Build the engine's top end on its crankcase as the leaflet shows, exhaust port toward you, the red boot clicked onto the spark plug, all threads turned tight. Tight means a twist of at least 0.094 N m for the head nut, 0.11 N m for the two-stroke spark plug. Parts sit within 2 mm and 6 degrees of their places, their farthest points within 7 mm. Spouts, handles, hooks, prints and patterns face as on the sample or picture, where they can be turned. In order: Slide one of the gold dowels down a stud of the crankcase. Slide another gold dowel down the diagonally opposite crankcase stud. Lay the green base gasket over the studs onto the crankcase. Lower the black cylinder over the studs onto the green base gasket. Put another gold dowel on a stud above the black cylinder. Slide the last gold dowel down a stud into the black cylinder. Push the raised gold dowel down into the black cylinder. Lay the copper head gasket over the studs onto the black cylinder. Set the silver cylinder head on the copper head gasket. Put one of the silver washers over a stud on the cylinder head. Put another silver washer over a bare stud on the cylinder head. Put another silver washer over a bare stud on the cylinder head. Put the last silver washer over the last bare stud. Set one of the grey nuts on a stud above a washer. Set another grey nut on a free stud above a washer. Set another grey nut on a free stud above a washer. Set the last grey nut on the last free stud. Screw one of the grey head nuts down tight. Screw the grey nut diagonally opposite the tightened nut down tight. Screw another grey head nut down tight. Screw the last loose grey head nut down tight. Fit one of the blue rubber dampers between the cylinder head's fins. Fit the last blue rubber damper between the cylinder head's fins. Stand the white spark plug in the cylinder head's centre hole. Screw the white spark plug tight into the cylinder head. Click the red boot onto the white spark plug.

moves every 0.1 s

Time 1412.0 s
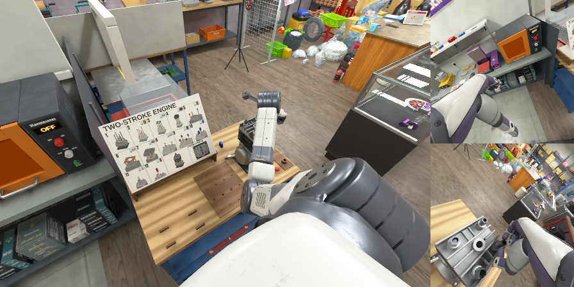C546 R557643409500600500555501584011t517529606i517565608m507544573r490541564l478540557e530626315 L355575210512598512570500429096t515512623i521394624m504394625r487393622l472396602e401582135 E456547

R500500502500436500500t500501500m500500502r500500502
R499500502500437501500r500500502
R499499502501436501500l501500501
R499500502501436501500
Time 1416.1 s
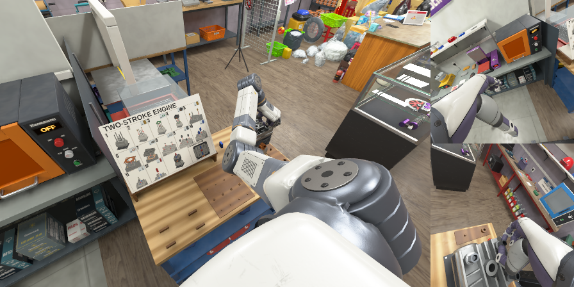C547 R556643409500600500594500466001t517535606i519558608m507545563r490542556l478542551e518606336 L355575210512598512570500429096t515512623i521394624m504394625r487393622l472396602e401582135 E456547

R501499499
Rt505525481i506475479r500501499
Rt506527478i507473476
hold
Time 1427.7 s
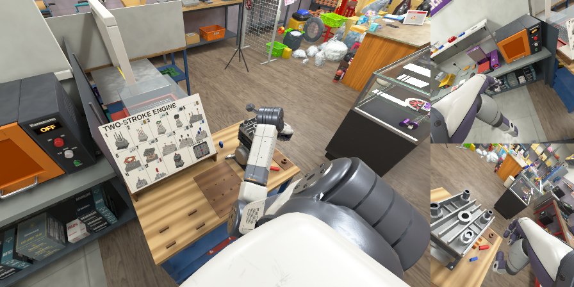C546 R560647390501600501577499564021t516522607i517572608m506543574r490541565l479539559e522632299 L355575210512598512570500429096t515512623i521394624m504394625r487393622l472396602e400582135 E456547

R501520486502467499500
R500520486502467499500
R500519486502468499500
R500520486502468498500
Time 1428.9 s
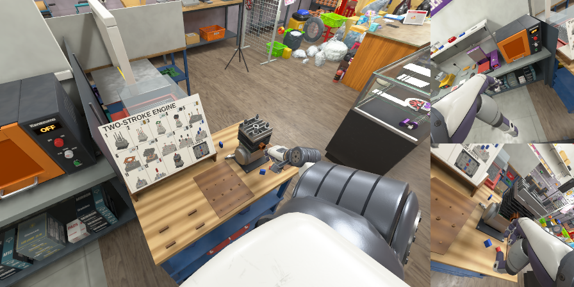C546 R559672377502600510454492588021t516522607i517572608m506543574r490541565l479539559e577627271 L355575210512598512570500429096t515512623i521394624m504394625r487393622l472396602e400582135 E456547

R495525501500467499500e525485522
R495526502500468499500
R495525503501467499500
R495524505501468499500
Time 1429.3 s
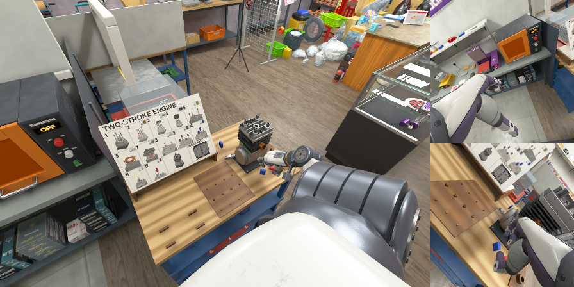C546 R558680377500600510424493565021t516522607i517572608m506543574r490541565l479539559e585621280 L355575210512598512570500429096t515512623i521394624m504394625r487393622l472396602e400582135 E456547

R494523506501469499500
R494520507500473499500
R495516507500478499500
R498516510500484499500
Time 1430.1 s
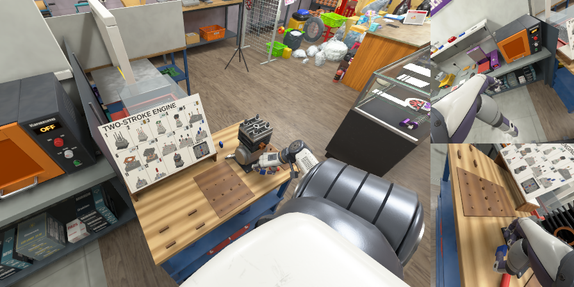C547 R556695384496599510402494519021t516522607i517572608m506543574r490541565l479539559e579619303 L355575210512598512570500429096t515512623i521394624m504394625r487393622l472396602e400582135 E456547

hold
R500500500500500500500
R500500500
hold
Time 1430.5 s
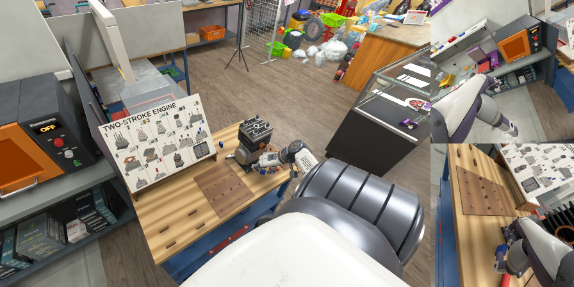C546 R556696385496599510402494519021t516522607i517572608m506543574r490541565l479539559e578619304 L355575210512598512570500429096t515512623i521394624m504394625r487393622l472396602e400582135 E456547

hold
R501502502
R501504504
R502507507
R502508508
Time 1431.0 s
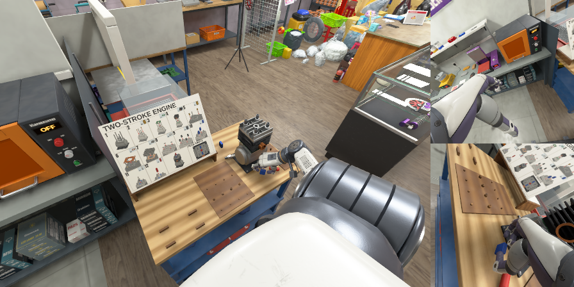C546 R556697386496599510402494520021t516522607i517572608m506543574r490541565l479539559e577619307 L355575210512598512570500429096t515512623i521394624m504394625r487393622l472396602e400582135 E456547

R502507508
R501506505
hold
hold
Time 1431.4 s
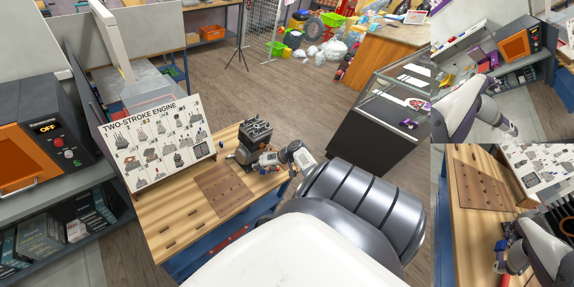C547 R557699388496599509402494519021t516522607i517572608m506543574r490541565l479539559e574618310 L355575210512598512570500429096t515512623i521394624m504394625r487393622l472396602e400582135 E456547

hold
Rt501505500i501495500
hold
Ri501495500
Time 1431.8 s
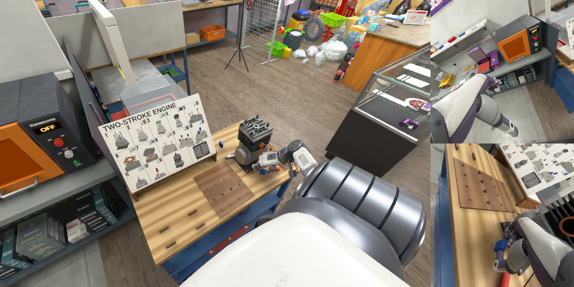C546 R557699388496599510402494519016t517525607i517569608m506543574r490541565l479539559e574618310 L355575210512598512570500429096t515512623i521394624m504394625r487393622l472396602e400582135 E456547

Ri500495500
Rt500501500i500495500
Rt500499500i500497500
Rt500500499i500499499
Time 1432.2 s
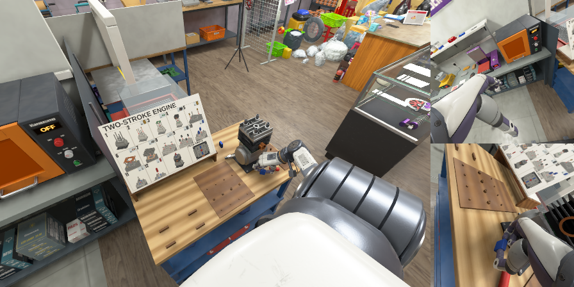C546 R557699388496599510402494519013t517526607i517565608m506543574r490541565l479539559e575618310 L355575210512598512570500429096t515512623i521394624m504394625r487393622l472396602e400582135 E456547

Rt500503498i501497498m500500497r500500498l500501498
Rt500506497i501495497r500500497l501500497
Rm500500497l501500497
Rt501506498i501493498m500500497r500500497l501501498
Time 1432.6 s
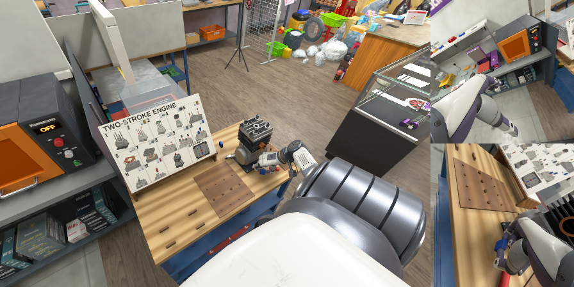C547 R557699388496599510402494519011t517528606i518564607m506543571r490541563l479539557e574618310 L355575210512598512570500429096t515512623i521394624m504394625r487393622l472396602e400582135 E456547

Rm500500497r500500497l500500498
Rt500505498m500500497l500500498
Rm500500497r500500497l500500498
R499498499t501513494i503486493m500500497
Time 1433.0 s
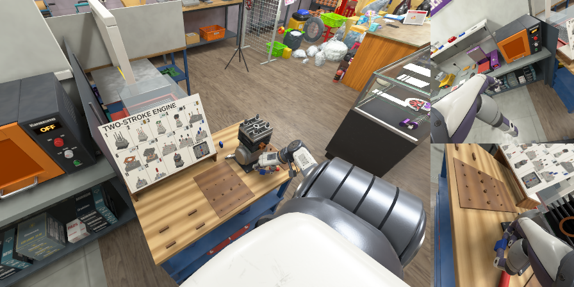C546 R557699388496599510402494519011t518528607i518564608m506543567r490541560l479540554e574618310 L355575210512598512570500429096t515512623i521394624m504394625r487393622l472396602e400582135 E456547

R499494495t502524487i505477485m500501498r500501498l500501499
R499489490t504531480i507471477m500501498l500501499
R500485485500501500500i506471477r500501498l500501499
R503479482500504500500t504533478i507470477m500501498l500501499
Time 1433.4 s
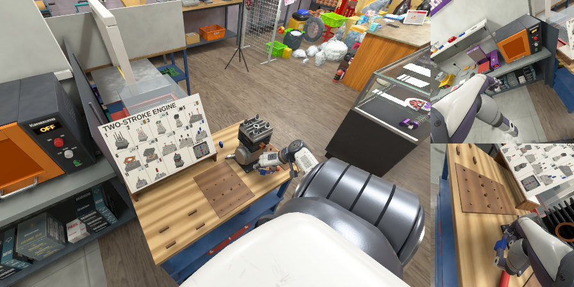C547 R556696386496599510402494520010t518529607i518563608m506544565r490541558l478541553e578619304 L355575210512598512570500429096t515512623i521394624m504394625r487393622l472396602e400582135 E456547

R508472482501509501500r500501498l500501499
R511462487502513502500l500501499
R509453496501516502500
R505444505501517502500
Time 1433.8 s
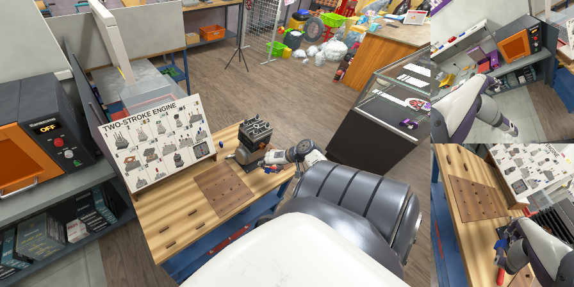C546 R559685380496599512405493531009t519530607i518564608m506545563r490542556l478542551e587617291 L355575210512598512570500429096t515512623i521394624m504394625r487393622l472396602e400582135 E456547

R502441510500517501500
R500440511500517501500
R499440513499518501500
R497441516499518501500
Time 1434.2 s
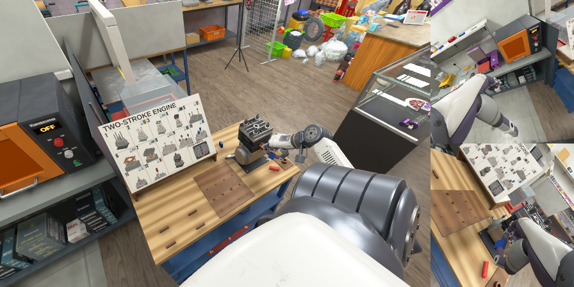C547 R560662383498599513415491552009t519531607i518564608m506545563r490542556l478542551e593613287 L355575210512598512570500429096t515512623i521394624m504394625r487393622l472396602e400582135 E456547

R494443520499518500500
R489448526499518500500
R483455532498519499500
R479468535498517499500e491493538
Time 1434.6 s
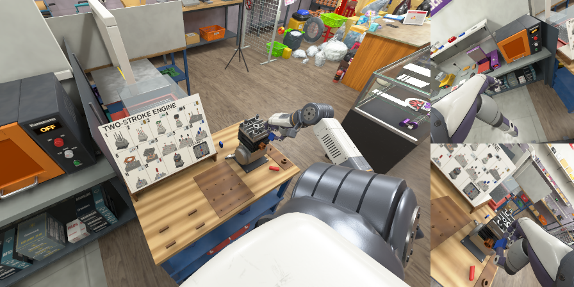C546 R556639393501599511432493573009t519531607i518564608m506545563r490542556l478542551e595609295 L355575210512598512570500429096t515512623i521394624m504394625r487393622l472396602e400582135 E456547

R478481535499515499500
R482496528499511499500
R487505520499508499500
R493511511
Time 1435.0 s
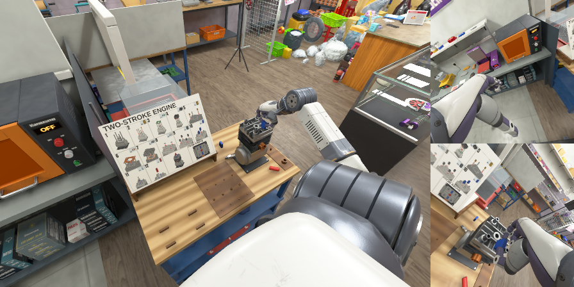C547 R550636404505600509445495583009t519531607i518564608m506545563r490542556l478542551e591607307 L355575210512598512570500429096t515512623i521394624m504394625r487393622l472396602e401582135 E456547

R497512505
R499509501
R500505500
Rt501530477i507468476r499501500
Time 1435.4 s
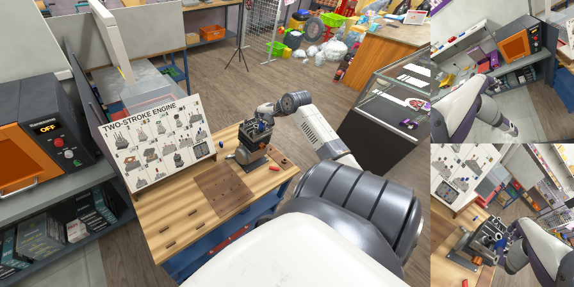C546 R548639406505600509446495584009t519531607i518564608m506545563r490542556l478542551e589608308 L355575210512598512570500429096t515512623i521394624m504394625r487393622l472396602e400582135 E456547

hold
hold
hold
R500500499500498498500
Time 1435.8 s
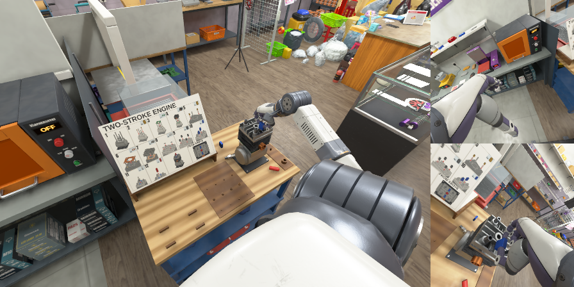C546 R549639406505600509446495584009t517532607i518566608m506545563r490543556l478542551e589608307 L355575210512598512570500429096t515512623i521394624m504394625r487393622l472396602e400582135 E456547

R500501499500496496500t504529479i507467475
R500501499500495495500
R500502499500495495500
R500504499
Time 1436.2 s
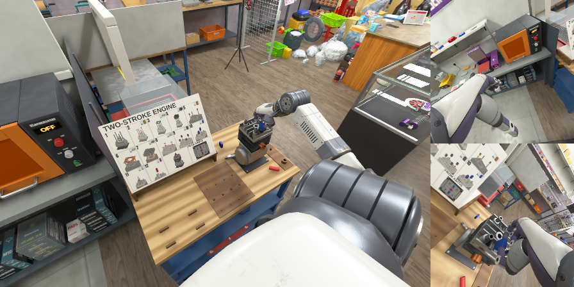C546 R549639405510599509441498581009t516532607i518566608m506545563r490543556l478542551e590607308 L355575210512598512570500429096t515512623i521394624m504394625r487393622l472396602e400582135 E456547

R500507499500498498500
R500509500
R500509500
R500511500
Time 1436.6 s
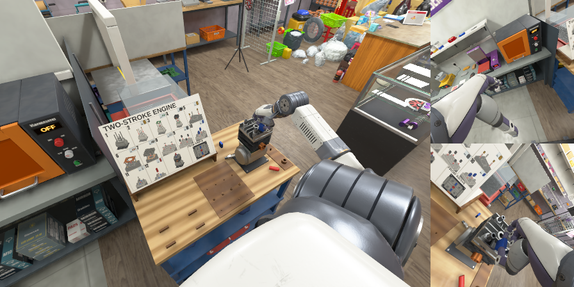C546 R549641406511599510439499580009t516532606i518566608m506545563r490543556l478542551e590607309 L355575210512598512570500429096t515512623i521394624m504394625r487393622l472396602e400582136 E456547

R501514500
R501517500
R501518500
R501519500t505528482
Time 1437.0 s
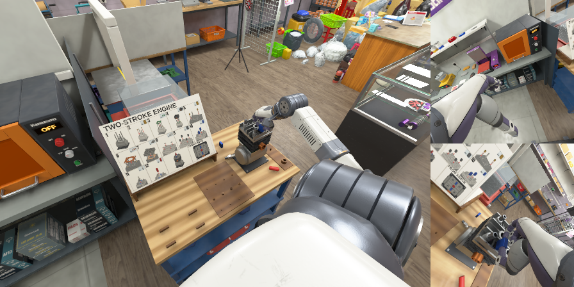C546 R549643406511599511439498580009t515532605i518567607m506545563r490543556l478542551e590608309 L355575210512598513570500429096t515512623i521394624m504394625r487393622l472396602e401582136 E456547

R501518500
R501516501
Rt506528481i507466477
hold
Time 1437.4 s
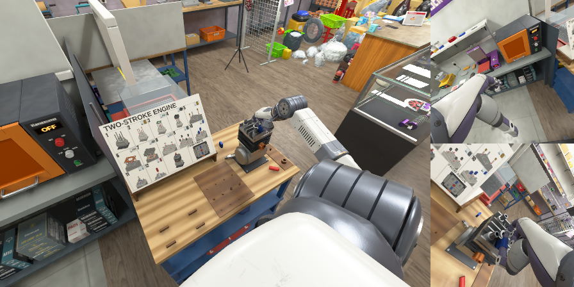C546 R549644406511599511439498580009t515532604i518567607m506545563r490543556l478542551e589608309 L355575210512598513570500429096t515512623i521394624m504394625r487393622l472396602e401582137 E456547

hold
R500515500
R500517500
hold
R500518501
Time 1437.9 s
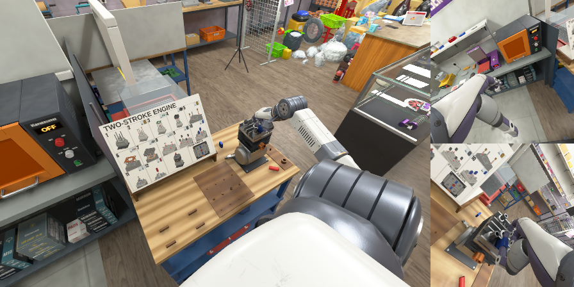C546 R549644406511599512439497580009t516533604i518568606m506545563r490543556l478542551e589608309 L355575210512598513570500429096t515512623i521394624m504394625r487393622l472396602e400582137 E456547

R500518501t506528484
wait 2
R500516501
R500513501
R500510501
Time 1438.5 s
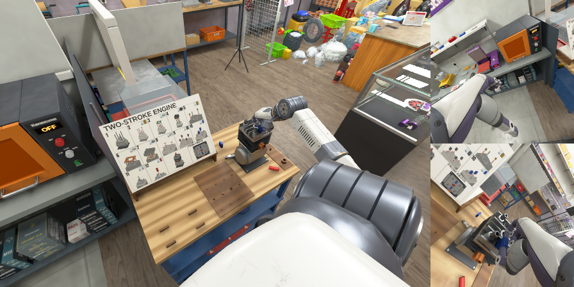C546 R549644407511599511440498580009t516533603i518568606m506545563r490543556l478542551e589608309 L355575210512598513570500429096t515512623i521394624m504394625r487393622l472396602e400582137 E456547

R500506501
R500503500
R500500500
R499497501
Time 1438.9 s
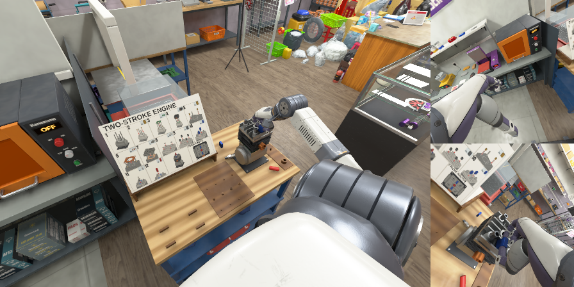C546 R549644405511599510439499580008t516533605i518568607m506545563r490543556l478542551e590608308 L355575210512598512570500429096t515512623i521394624m504394625r487393622l472396602e400582136 E456547

R499494501t506528481
R499492501
R499491501
R499491501t504528478i507466475
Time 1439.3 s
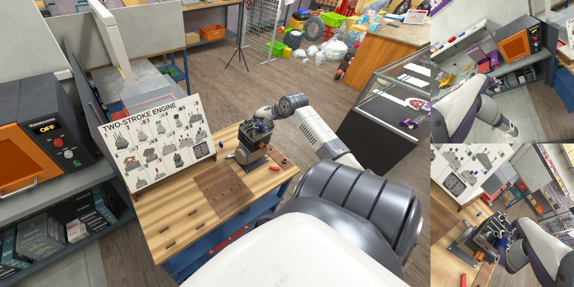C547 R549643404512599509439500580008t518533607i518567608m506545563r490543556l478542551e590607307 L355574209512598512570500429096t515512623i521394624m504394625r487393622l472396602e400581135 E456547

hold
hold
hold
hold
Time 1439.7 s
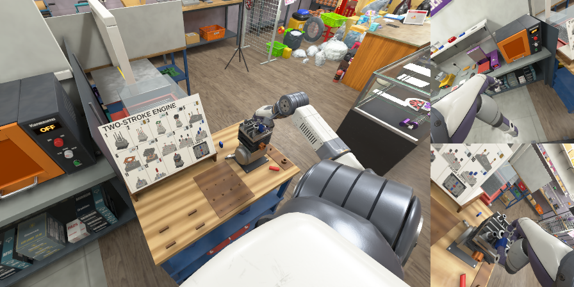C547 R549642405512599509439500580008t518533607i518567608m506545563r490543556l478542551e590607308 L355574210512598512570500429096t515512623i521394624m504394625r487393622l472396602e400581135 E456547

R499496501500502502500
R499496502500503504500
R499496502500504505500
R499496503500504505500
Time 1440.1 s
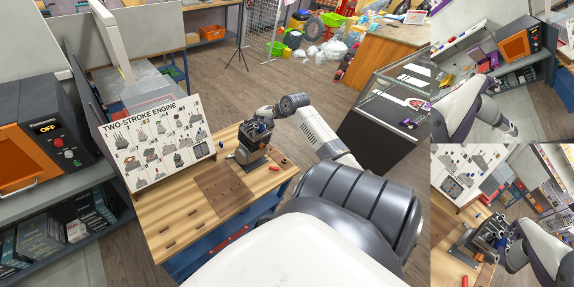C546 R549642405508599508442498582008t518533607i518567608m506545563r490543556l478542551e589608308 L355575210512598512570500429096t515512623i521394624m504394625r487393622l472396602e400582135 E456547

R499498503
R499499502
hold
hold
hold
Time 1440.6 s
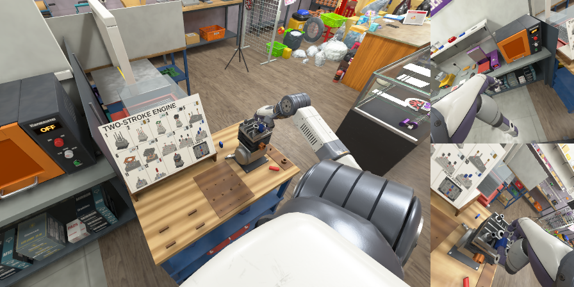C546 R549642405506600507444497583008t518533607i518567608m506545563r490543556l478542551e589608308 L355575210512598512570500429096t515512623i521394624m504394625r487393622l472396602e400582135 E456547

R498498502t501517490i503480490
R499497501t500501500i500499500
R499497501t500498500i500503500
Rt500497501i500506500
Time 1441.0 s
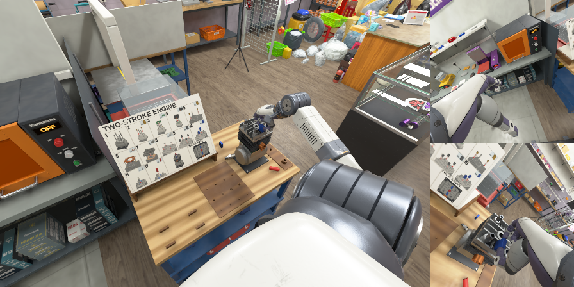C547 R549641405506600508444497583012t518530608i518568609m506545563r490543556l478542551e589608307 L355575210512598512570500429096t515512623i521394624m504394625r487393622l472396602e400582135 E456547

Rt500497499i500505499
hold
Rt500496499i500499499m500499503r500499502l500499501
Rt499496500m500499507r500500504l501498505
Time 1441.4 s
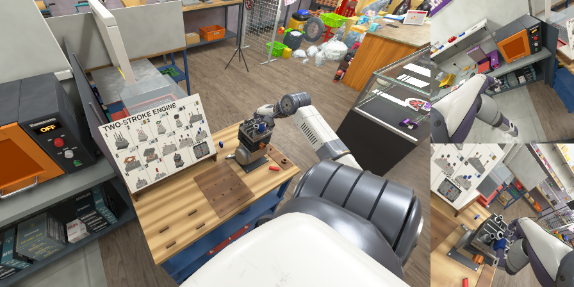C546 R549641405506600508444497583016t518527607i517572608m506545564r490543557l478542551e589608308 L355575210512598512570500429096t515512623i521394624m504394625r487393622l472396602e400582135 E456547

Rt499497500m500498507r500499504l500499503
R500498499t499496500i499502500m500500506l501498503
R500493499m500500504r501497504l501498503
R499488499m500500503
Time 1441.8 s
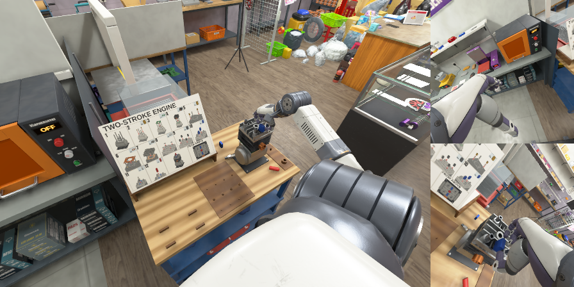C546 R549640405506600508444497583021t517522607i517572607m506544572r490540562l479539557e590608308 L355575210512598512570500429096t515512623i521394624m504394625r487393622l472396602e400582135 E456547

R499486500499500501500m500500502r500499505
R500490500498501502500r500500502l500500502
R501498502495502504500r500500502
R502506502494502505500r500500501
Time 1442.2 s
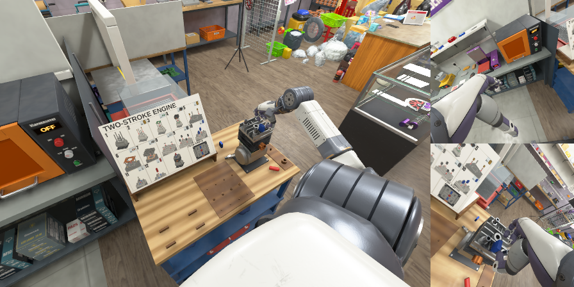C546 R549637405502600504445498584022t517521607i517572607m506544574r490540566l479538559e590607309 L355575210512598512570500429096t515512623i521394624m504394625r487393622l472396602e400582135 E456547

R501510502495501504500l500501501
R501512501
R500511500
R500508500
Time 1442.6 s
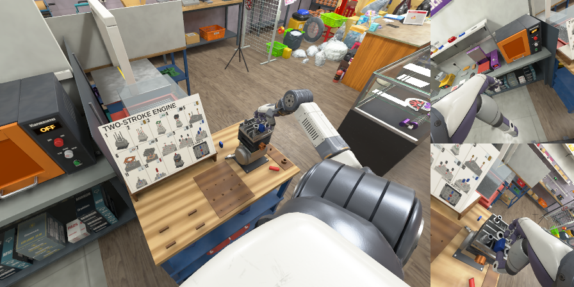C547 R549641405500600500446500584022t517521607i517572607m506544574r490540566l478539560e589607310 L355575210512598512570500429096t515512623i521394624m504394625r487393622l472396602e400582135 E456547

R500504500500500500500
R500502500
hold
hold
hold
